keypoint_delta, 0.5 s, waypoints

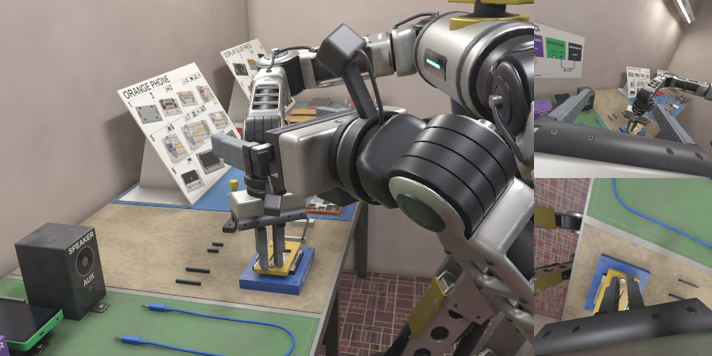R -14 420 743, 0 100 0, -95 0 -32, 14. L 4 134 488, -51 7 85, 85 -5 52, 110. Base. Camera 466, -2 35 94, 100 5 0

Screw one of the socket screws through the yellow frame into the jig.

R500500500470499524529499477 L500500500 B500500500
